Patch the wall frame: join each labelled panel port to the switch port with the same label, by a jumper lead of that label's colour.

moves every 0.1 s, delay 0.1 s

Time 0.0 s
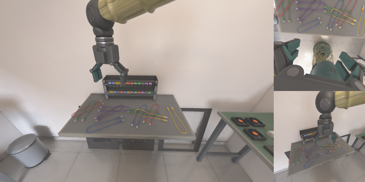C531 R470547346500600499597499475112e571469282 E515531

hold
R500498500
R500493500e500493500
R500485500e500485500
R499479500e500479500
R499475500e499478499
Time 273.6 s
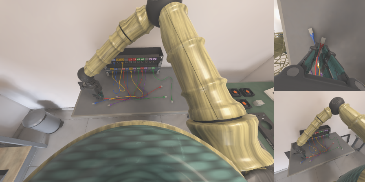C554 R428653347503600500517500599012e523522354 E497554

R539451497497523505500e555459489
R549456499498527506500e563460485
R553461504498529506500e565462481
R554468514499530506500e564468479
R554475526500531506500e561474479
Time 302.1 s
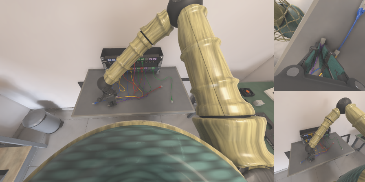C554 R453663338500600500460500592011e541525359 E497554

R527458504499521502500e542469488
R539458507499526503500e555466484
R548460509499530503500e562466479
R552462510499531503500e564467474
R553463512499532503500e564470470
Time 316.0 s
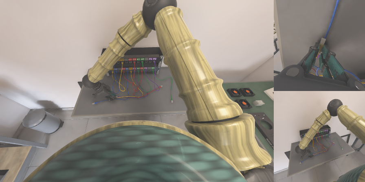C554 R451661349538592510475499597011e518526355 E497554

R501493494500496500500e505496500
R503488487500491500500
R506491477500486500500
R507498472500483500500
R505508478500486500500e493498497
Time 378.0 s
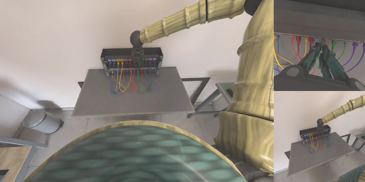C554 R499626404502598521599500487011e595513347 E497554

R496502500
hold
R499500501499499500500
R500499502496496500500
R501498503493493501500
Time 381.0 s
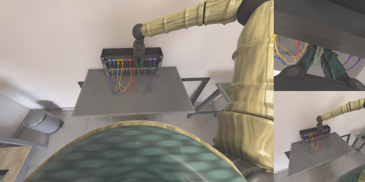C554 R501624407499600500600501505020e598521351 E497554

R500494499
R500483496e504493495
R501472485500500500540e509486490
R504465471500500500540e516480483
R512460463500500500540e524476476
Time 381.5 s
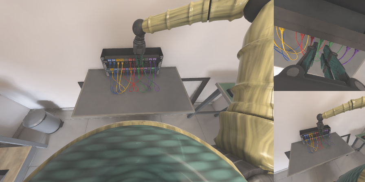C554 R502613401499600500600501505036e602515346 E497554

R522456462500500500540e532476469
R528455466499500500540e535479467
R528459470499500500539e533484468
R522466476e526488474
R516476482e518492481
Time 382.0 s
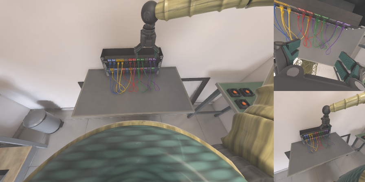C554 R514591384499600501600501505112e619505330 E497554

R509485489e510495489
Re503499496
hold
hold
R500500500
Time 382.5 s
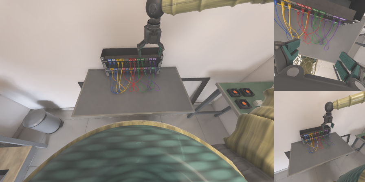C554 R517588382499600500600501505112e623504327 E497554

hold
hold
hold
hold
hold
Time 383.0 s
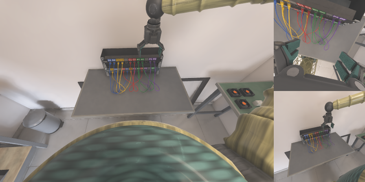C554 R517588382499600500600501505112e623504327 E497554

hold
hold
hold
hold
hold
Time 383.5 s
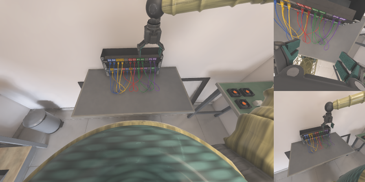C554 R517588382499600500600501505112e623504327 E497554

done
